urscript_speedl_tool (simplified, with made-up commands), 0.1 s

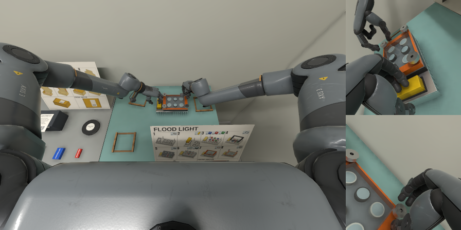R 88 605 482, 0 100 6, -25 -5 97, 36, tips 17 21 124, 26 72 124, 6 74 124, -13 41 65. L -114 624 432, 2 100 1, -98 2 -21, 31, tips 17 -23 124, 26 -71 125, 6 -71 125, -13 -40 66. Base. Head 0 62. Camera 692, 0 88 47, 100 0 0

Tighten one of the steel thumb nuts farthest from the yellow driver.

right: speedl(in_tool([0.023, -0.085, -0.089, 0.06, 0.04, -0.34]), a=5)
right: rq_move(162)
right: set_thumb([0.000, 0.000, 0.000])
right: set_index([0.000, 0.000, 0.000])
right: set_middle([0.000, 0.000, 0.000])
right: set_ring([0.002, -0.009, 0.012])
left: speedl(in_tool([0.000, 0.000, 0.000, 0.00, 0.00, 0.00]), a=5)
left: rq_move(165)
left: set_thumb([0.000, 0.000, 0.000])
left: set_index([0.000, 0.000, 0.000])
left: set_middle([0.000, 0.014, 0.003])
left: set_ring([0.000, 0.000, 0.000])
set_base([0.000, 0.000, 0.00])
set_head([0.00, 0.00])
